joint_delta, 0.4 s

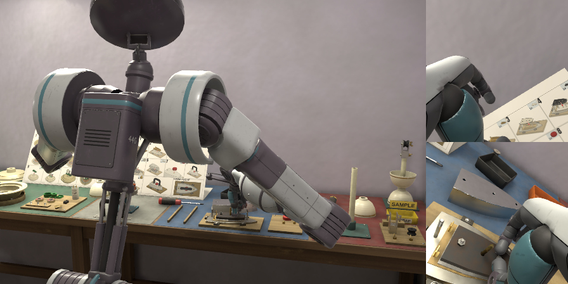R joints 51 40 -53 117 19 -81 55, 635 -114 36, -1 -2 -100, 100 3 -1, 0, tips 24 44 133, 27 73 136, 9 54 89. L joints 68 44 -32 106 26 -76 40, 845 301 343, 36 4 -93, -93 -10 -36, 39, tips 22 -17 145, 22 -99 147, 9 -54 92. Torso joints 506. Base. Camera -988 -625 677, 92 35 -20, 36 -93 0

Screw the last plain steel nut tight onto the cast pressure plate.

R573578450440816742054500t500504501i500498500m500500504 L499500500500500500500501t500500501i500501500m500500500 B500500500
